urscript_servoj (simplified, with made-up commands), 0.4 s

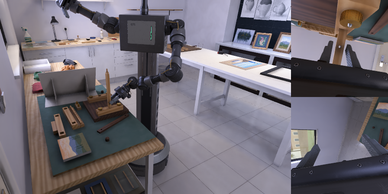R joints 148 61 -113 107 -45 25 -1, 550 -283 721, 60 62 -50, -1 -63 -78, 110. L joints 50 9 -111 92 24 -45 61, 478 -126 124, 62 -61 -50, 70 71 0, 34. Torso joints 920. Base. Camera 1577 409 736, -87 -22 -43, -25 97 1
right: servoj([2.5805, 1.0623, -1.9676, 1.8716, -0.7767, 0.4323, -0.0208])
right: rq_move(0)
left: servoj([0.8642, 0.1528, -1.9389, 1.6030, 0.4153, -0.7939, 1.0573])
left: rq_move(177)
set_torso([0.920])
set_base([0.000, 0.000, 0.0000])

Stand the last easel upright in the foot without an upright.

left: servoj([0.8668, 0.2212, -1.9710, 1.7581, 0.5143, -0.8633, 0.9622])
set_base([0.000, 0.000, -0.0005])
